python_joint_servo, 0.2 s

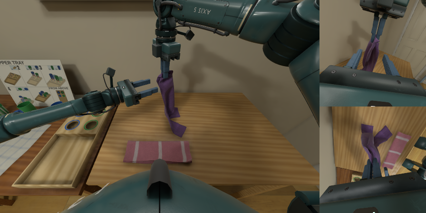R joints 114 8 -98 64 -67 96 -63, 520 -21 394, 0 0 -100, -88 -48 0, 4. L joints 67 55 -77 118 -165 0 -121, 490 35 360, 48 -88 0, -88 -48 -2, 60. Torso joints 344. Base. Head 0 43. Camera 112 0 596, 73 0 -68, 0 -100 0
right.servo_j([1.986, 0.146, -1.710, 1.117, -1.172, 1.681, -1.108])
right.gripper.move(0.004)
left.servo_j([1.162, 0.962, -1.353, 2.061, -2.874, 0.005, -2.115])
left.gripper.move(0.060)
torso.move(0.344)
base.move(0.000, 0.000, 0.000)
head.move(-0.001, 0.751)

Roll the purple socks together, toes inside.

right.servo_j([1.989, 0.088, -1.695, 1.135, -1.161, 1.668, -1.030])
right.gripper.move(0.000)
head.move(-0.001, 0.750)
